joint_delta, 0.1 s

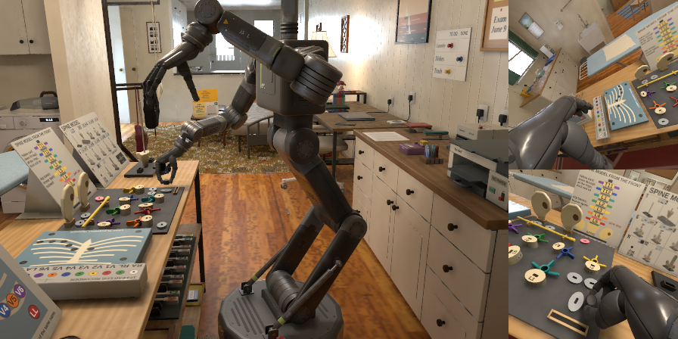R joints 12 41 -41 108 13 -56 73, 407 -186 808, 9 33 -94, 96 -28 0, 9, tips 15 30 124, 16 63 125, 7 44 67, -9 40 60, -21 40 54. L joints 73 70 -45 111 72 -90 35, 424 355 1185, 0 1 -100, -100 0 0, 96, tips 15 12 123, 21 -106 124, 4 -106 125, -13 -107 122, -28 -104 102. Torso joints 366. Base. Camera 557 1439 1297, -29 -92 -27, -95 31 -2

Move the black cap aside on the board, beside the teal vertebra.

R510452478516458448518491t501514497i502487496m500500497r499501497l500501498 L498501500500499502500500 T501 B500500500
